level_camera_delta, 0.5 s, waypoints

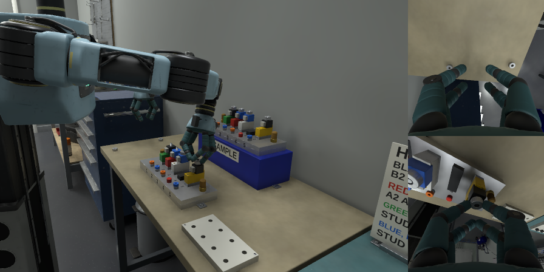R -19 319 788, -18 93 -32, 86 -1 -51, 16, tips 19 -15 131, 19 17 131, -19 6 127, -19 -7 127. L -256 297 1206, 0 100 0, -80 0 -60, 32, tips 18 24 131, 19 -24 131, -19 -24 131, -19 24 131. Base. Camera 1288, 1 30 95, 100 -2 0

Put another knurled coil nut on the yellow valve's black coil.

R494501518500654500485t500509497i500483494m500496498r500504498 L500500500500500500501t500500500i500500500m500500500r500501500 B500500500
